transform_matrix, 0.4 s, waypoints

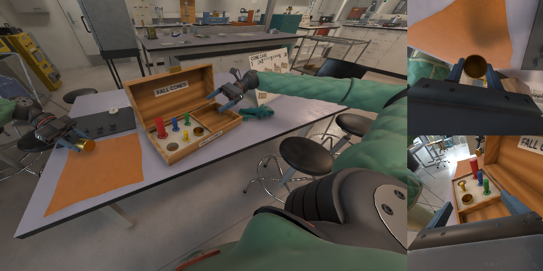R 601 -358 143, 5 93 -36, 100 -6 0, 110. L 704 207 57, -47 -53 -71, 74 -67 0, 48. Base. Head -29 43. Camera 132 -42 463, 64 -35 -68, -48 -88 0
right matrix: 0.022 0.998 0.052 0.601 0.363 -0.056 0.930 -0.358 0.932 -0.002 -0.363 0.143; gripper: 0.110
left matrix: 0.475 0.741 -0.474 0.704 0.523 -0.672 -0.525 0.207 -0.708 0.002 -0.707 0.057; gripper: 0.048
base: 0.000 0.000 0.000
head: -0.501 0.744

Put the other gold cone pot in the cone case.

left matrix: 0.474 0.740 -0.478 0.702 0.521 -0.673 -0.526 0.204 -0.710 0.000 -0.704 0.095; gripper: 0.038
